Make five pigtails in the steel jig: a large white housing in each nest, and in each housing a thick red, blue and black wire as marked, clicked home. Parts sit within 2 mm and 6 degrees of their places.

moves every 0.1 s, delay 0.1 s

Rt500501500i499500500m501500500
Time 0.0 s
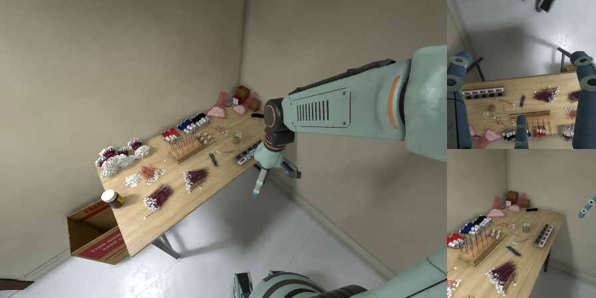C549 R535618324500600501400500497142t500418647i571541647m429541647e550508253

R494500504500505500500t500512500i490494500m510494500
R484500511500512500500
R478500516500517500500t500510499i491495499m509495499
R476500517500518500500t500507499i491495499m509495499
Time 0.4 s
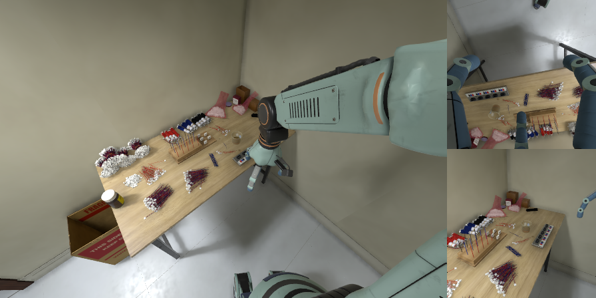C549 R531618327500600501400500509125t500429647i561535647m439535647e550509255

R483501511500513500500t500506500i490495500m510495500
R493501505t500505500i490494500m510494500
Rt500506500i489494500m511494500
Rt500507500i490494500m510494500
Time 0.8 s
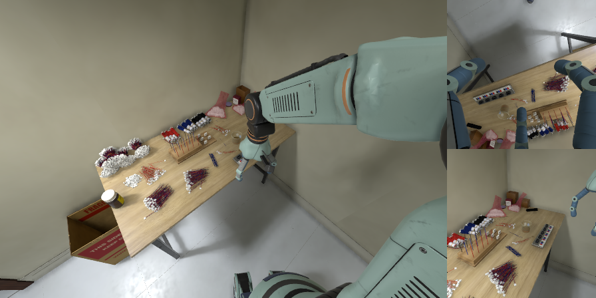C549 R525618331500600500403500524103t500437647i550529647m450529647e547511261

Rt500508500i490494500m510494500
R500500500500501500500t500509500i490494500m510494500
Rt500509500i490494500m510494500
Rt500509500i490494500m510494500
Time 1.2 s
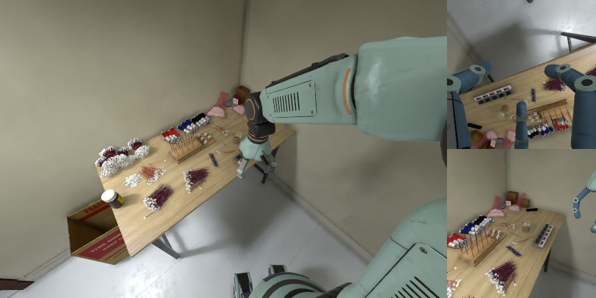C549 R525618331500600501403500525078t500447646i538522647m462522647e547511260

Rt500511500i490494500m510494500 B504500500
Rt500512500i490494500m510494500 B514499500
Rt500512500i489494500m511494500 B526497500
R500501504t500512500i490494500m510494500 B537496500
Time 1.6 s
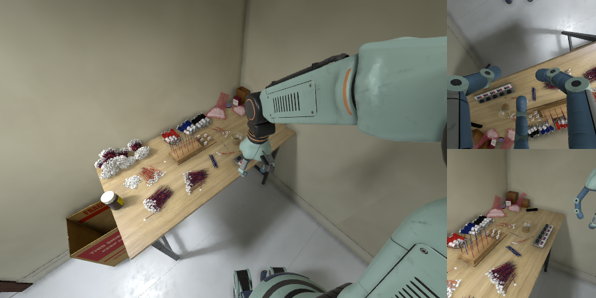C549 R525618332500600501403500525050t500461647i526515647m474515647e547511260

Rt500512500i495497500m505497500 B545495500
Rt500512500i496498500m504498500 B553494500
Rt500501500i497498499m503498499 B559494500
Rt500507497i487493495m513493495 B562494499
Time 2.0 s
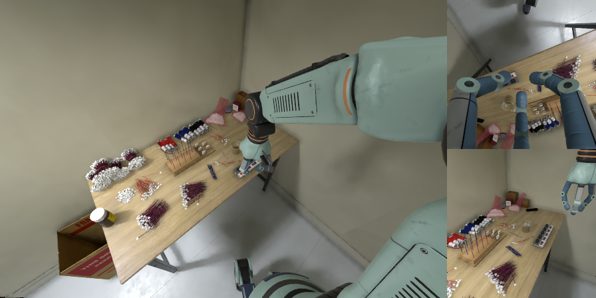C549 R525618331500600501403500525029t500475647i519511647m481511647e547511258

Rt500502499i498499499m502499499 B564494499
Rt500510497i491495496m509495496 B564493500
Rt500499501i505503502m494503502 B562493500
Rt500499502i504502502m496502502 B558494500
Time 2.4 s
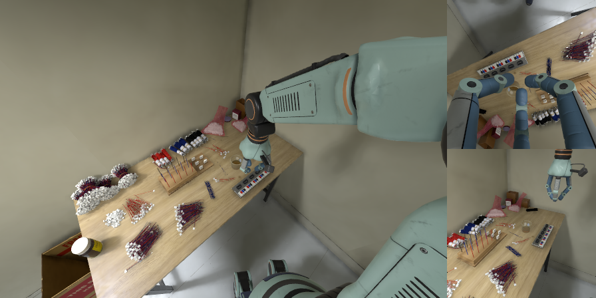C549 R525618331500600501403500525013t500481644i511506644m489506644e547511257

Rt500502500i497498499m503498499 B551495500
Rt500500501i503502501m497502501 B542496500
Rt500501500 B533497500
Rt500499501i505503502m495503502 B522498500
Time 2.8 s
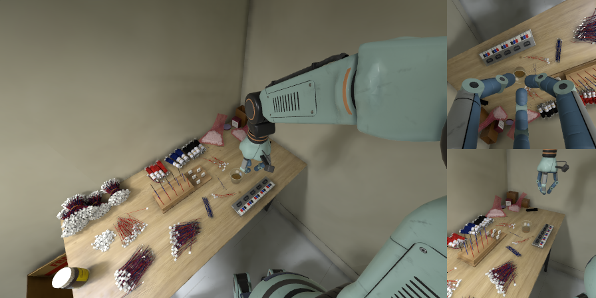C549 R525619331500600500403500525018t500480646i513508645m487508645e547511258

B511499500
hold
hold
hold
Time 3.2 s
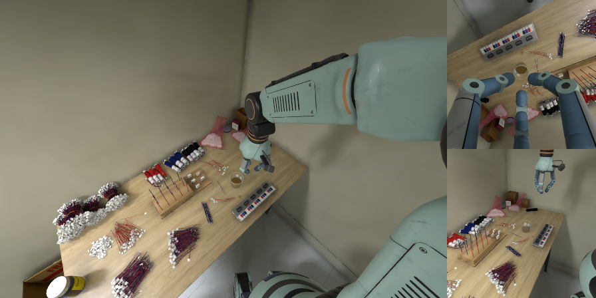C549 R525618331500600500403500525023t500480646i517510646m483510647e547511261

hold
R498499502
R488493508500502500500
R475488517500504500500
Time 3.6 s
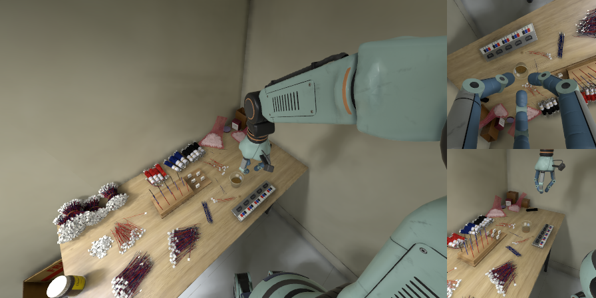C549 R524618332500600501403500525023t500480646i517510647m483510647e547511260

R462490527500506500500
R454494533500507500500
R449497536500508500500
R448499536500509501500
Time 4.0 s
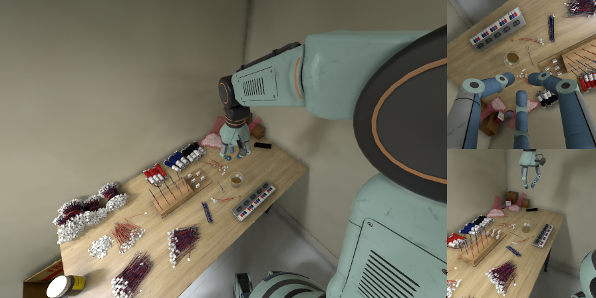C549 R507613344501600500406501534023t500480646i517510647m483510647e541515270

R449504535500510501500
R450510535501510501500
R452521533501510501500
R457533529501510501500
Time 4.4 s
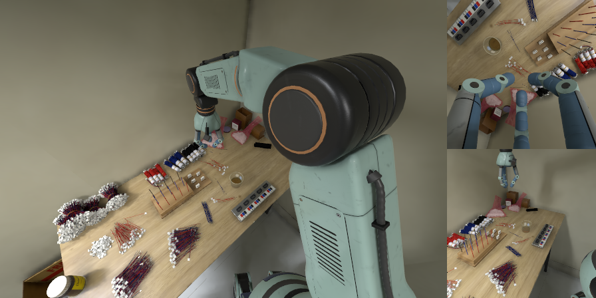C549 R485616360501600500412501547023t500480646i517510647m483510647e528527286

R465544525501510501500
R472551520501510501500
R479557515501510501500
R484561512501510501500
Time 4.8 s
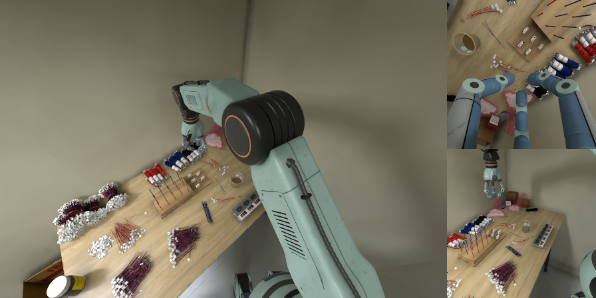C549 R470636370501600500420501560023t500480646i517510647m483510647e516545299

R489562508501510501500
R492561506501509501500
R495560504500508501500
R498556502500507500500
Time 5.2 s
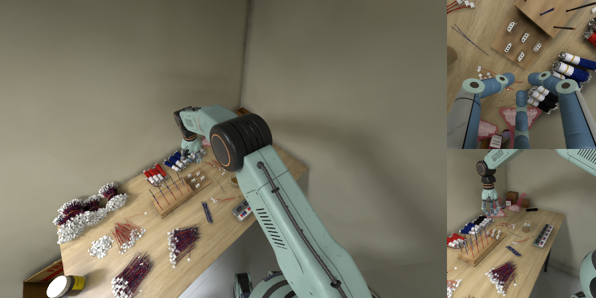C549 R465663373500600500430500571023t500480646i517510647m483510647e509562307

R500545501501505500500
R500533500501503501500
R501517500
R501506501
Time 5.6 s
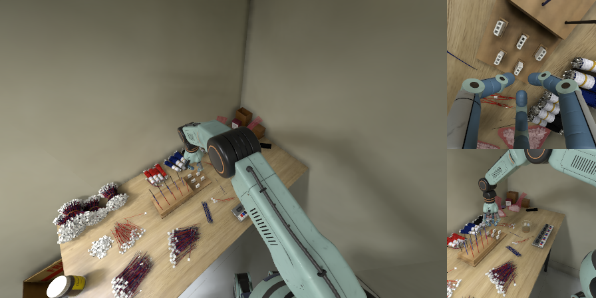C549 R464680373500600500435500576023t500480646i517510647m483510647e506574311

hold
hold
R500510499
R500520498500501500500
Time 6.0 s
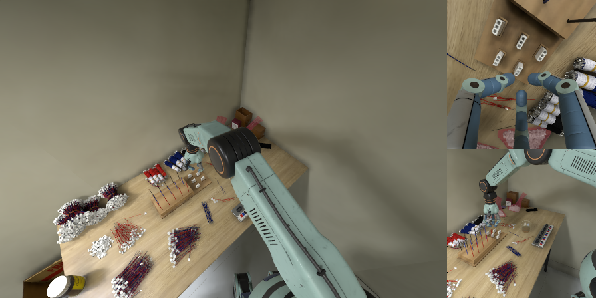C549 R464681374499600500435500576023t500480646i517510647m483510647e506575311

R500521499
R500517500
R500510499
R500503500501500500500
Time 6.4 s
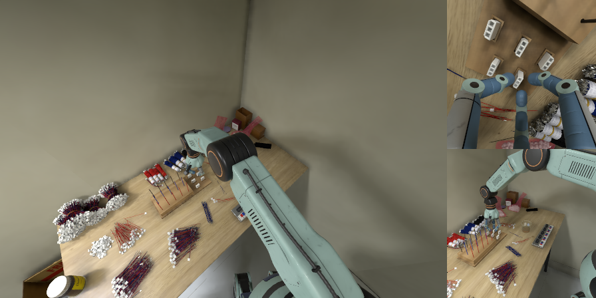C549 R464690373500600500435500576023t500480646i517510647m483510647e505580312

R500500500
hold
Rt500505500i496497500m504497500
hold
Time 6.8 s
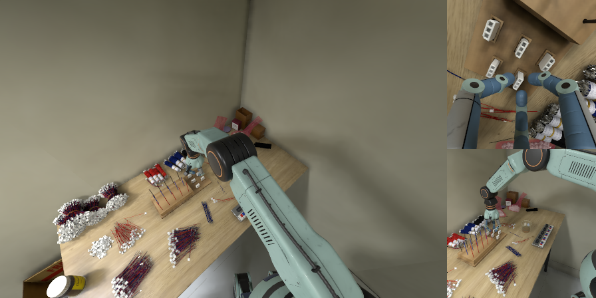C549 R464690373500600501435499576023t500480646i517510647m483510647e505580312

Rt500505500i496497500m504497500
Rt500505500i495497500m505498500
Rt500505500m505498500
Rt500501499i499499499m501500499
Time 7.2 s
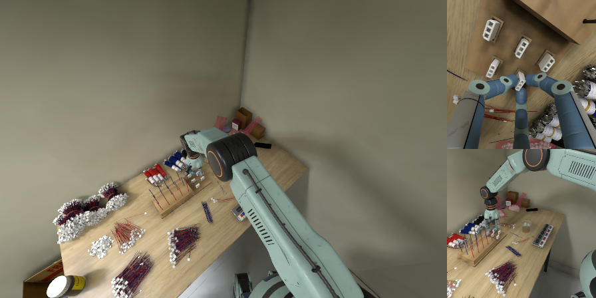C549 R464690373500600501435499576012t500486647i512507647m488507647e505580312

Rt500504498i495497497m504497497
Rt500506496i493495495m506495495
Rt500506497m505495497
Rt500507497i497496498
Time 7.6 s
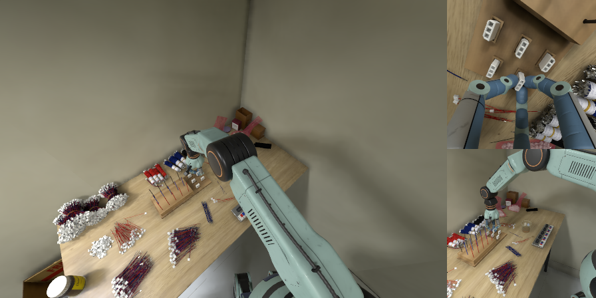C549 R464690373500600501435499576008t500486647i509506645m491506645e505580312

Rt500506498i497496498m505497498
hold
Rm504497498
R500497500
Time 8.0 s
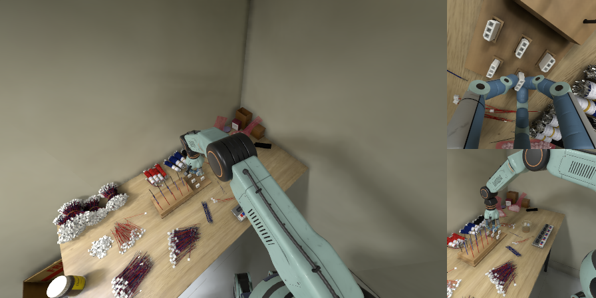C549 R464690373500600501435499576006t500486647i508506645m493506645e505580312

R502483500m501496499
R507468499
R524460495
R541462491499500499500
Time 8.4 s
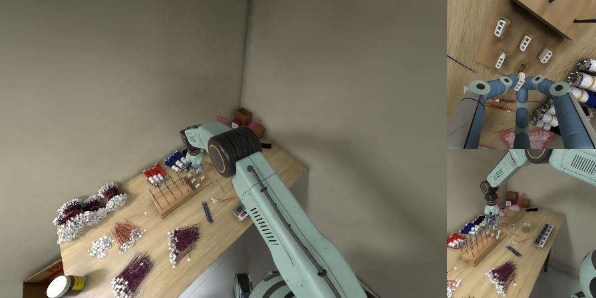C549 R467680373499600501435499576006t500486647i508506645m492506645e507574311

R553470489
R559481488
R561489487
R562493487
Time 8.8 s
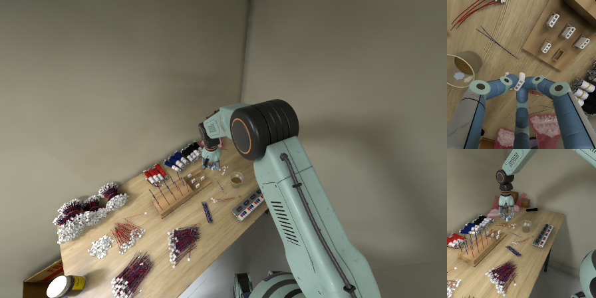C549 R490669368500600501435499576006t500486647i508506645m492506645e519553308

R563496487499501499500
R562499487
R562500487
R563500487499500499500t500507496
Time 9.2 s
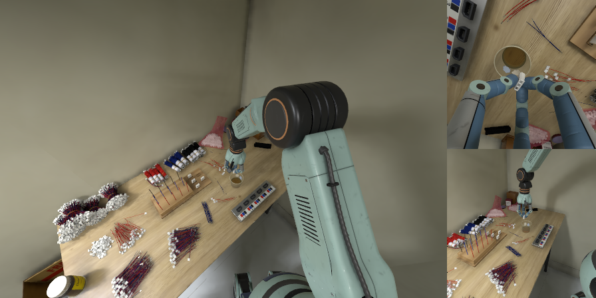C549 R518668362500600500436500577006t500486647i508506645m492506645e533543305

R563501487
R561504488
R556513489
R546523490499500499500
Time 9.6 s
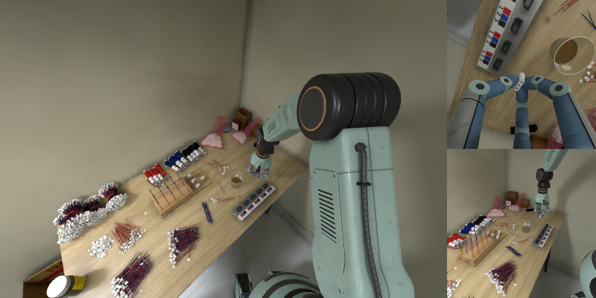C549 R545669356500600500436500577006t500486647i507506645m492506645e547538304

R529528494t500507497i498496499m501496499
R512527498
R503517499
R500505500
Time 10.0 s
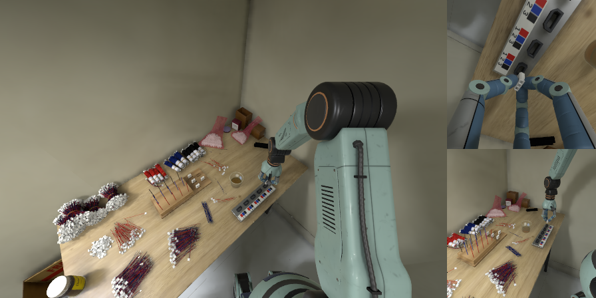C549 R556681353501600498436502577006t500486647i507506645m492505645e554544308

hold
R500500500
R500501500
R500503500
R500506500500499501500
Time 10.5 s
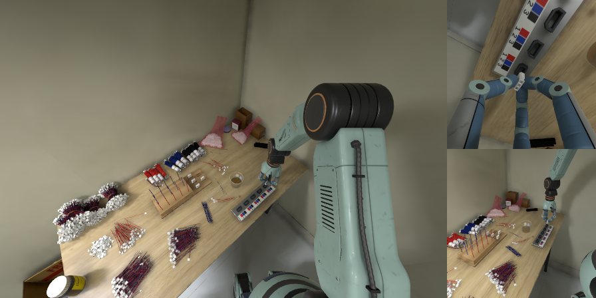C549 R556681354501600499436502577006t500486647i507506645m492505645e554545309

R500507501500499502500
R500507501500499502500
R500506500
R500505500
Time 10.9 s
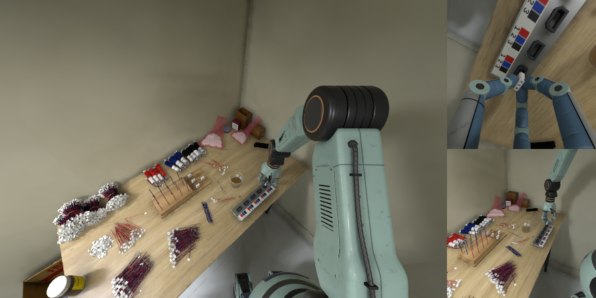C549 R556684354499600499435501576006t500486647i507506645m492505645e554547311

R500505500i499495498m500496499
R500506500
R500506500
R500505500
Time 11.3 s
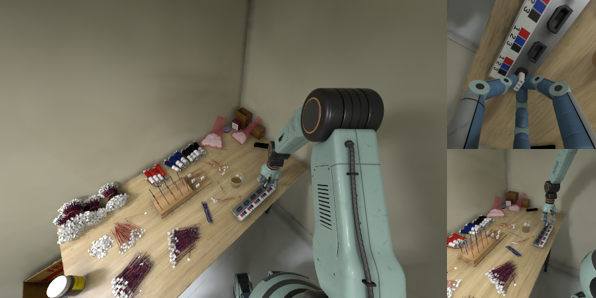C549 R556686354499600499435500576006t500485647i507505645m492505645e555549312

R500504500
R500502500
R500501500
hold
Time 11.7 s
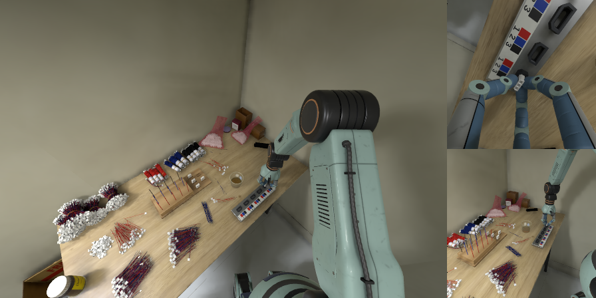C549 R556688354499600499435500576006t500485647i508505645m492505645e555550313

hold
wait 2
R500500499
hold
hold
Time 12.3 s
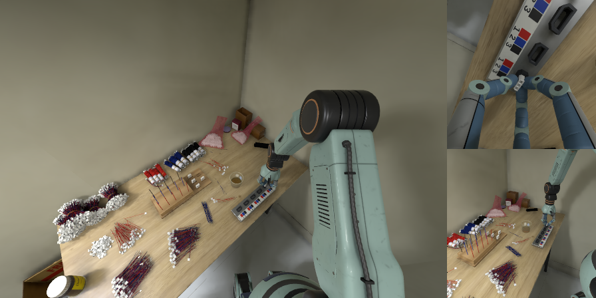C549 R556688354499600499435500576006t500485647i508505645m492505645e555550313

Rt500506497i500497499m500497499
Rt500502499i500499500m500499500
Rt500499500i501500500m499501500
Rt500497500i503501500m497502500
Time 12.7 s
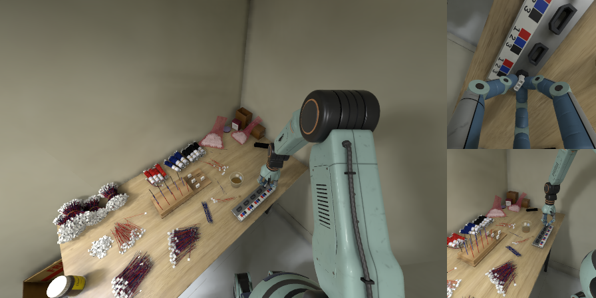C549 R556688354499600499435500576007t500485647i508506645m492505645e555550313

Rt500495500i505502500m495502500
Rt500495499i508504501m492503501
Rt500498499i507503501m494503501
Rm495503502
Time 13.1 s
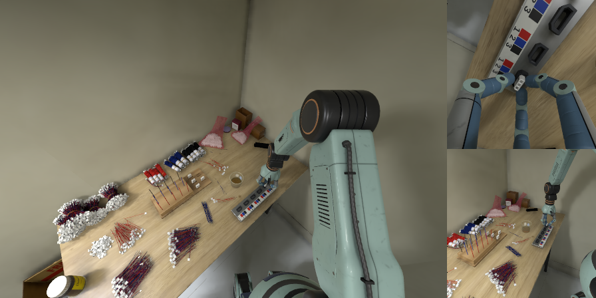C549 R556688354499600499435500576018t500479647i513509645m487508645e555550313

R499498500t500501500i502501501m496502502
R497484500m496502502
R491470501i501500501m499501501
R472466502m500500499
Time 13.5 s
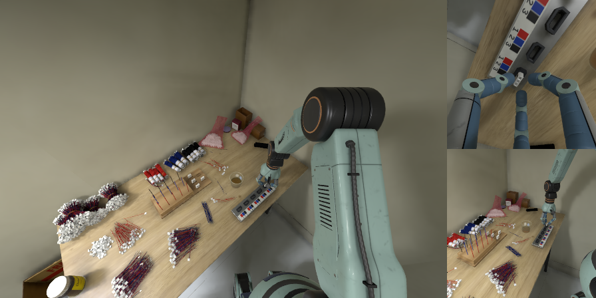C549 R555683354499600499435500576024t500480646i517510646m482510647e554548311

R454470504m501500499
R443479505
R440487506
R439493505500500500500
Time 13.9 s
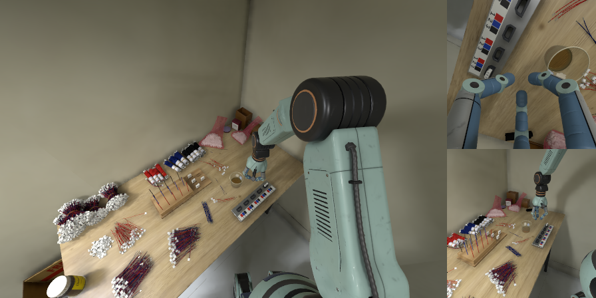C549 R535672355499600499435500576023t500480646i517510647m483510646e545540305

R438495505
R437497505
R437500505501501500500
R438502505
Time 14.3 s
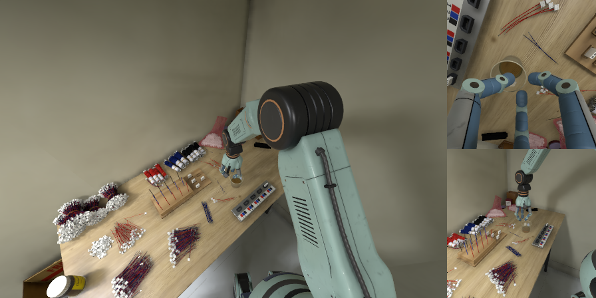C549 R507670358500600499435501576023t500480646i517510647m483510646e531543304

R439502505
R438503506
R438506506
R442510505
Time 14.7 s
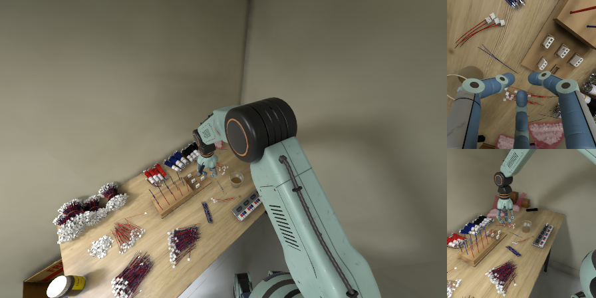C549 R479671360500600500435501576023t500480646i517510647m483510646e517551305

R449513504
R464518503501500501500
R479521501
R491514501
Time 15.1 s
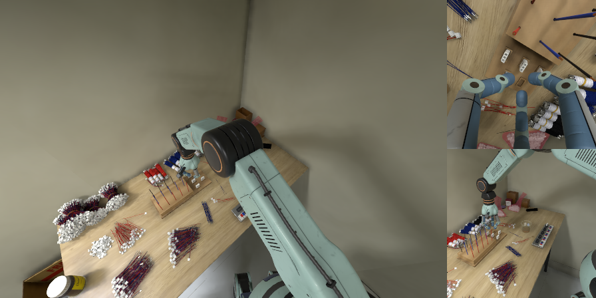C549 R460678362500600500436500576023t500480646i517510647m483510646e505564306

hold
hold
hold
R501511500
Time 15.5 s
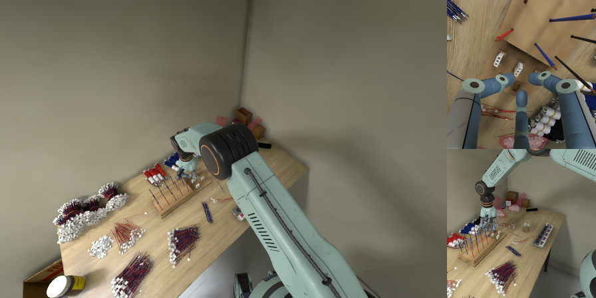C549 R459680362500600500436500576023t500480646i517510647m483510646e503568306

R501521500
R501523500
R500518501
R500510500
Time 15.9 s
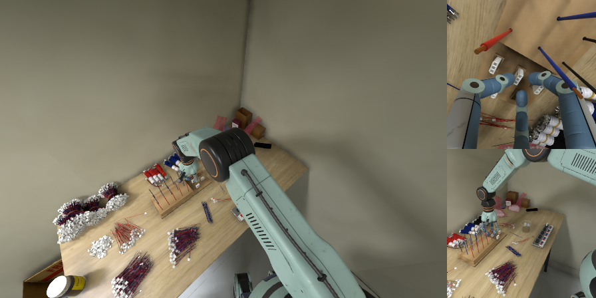C549 R459688362500600500436500576023t500480646i517510647m483510646e502572308

R500503500
hold
hold
Rt500504500i495497500m503498500
hold
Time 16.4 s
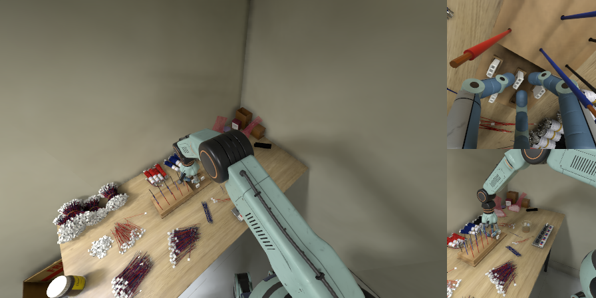C549 R459690362500600500436499576023t500480646i517510647m483510646e502574308

Rt500504500i495497499m503498500
Rt500504500i495497499m504497500
Rt500504500i495497500
Rt500499500i500501500m504498500
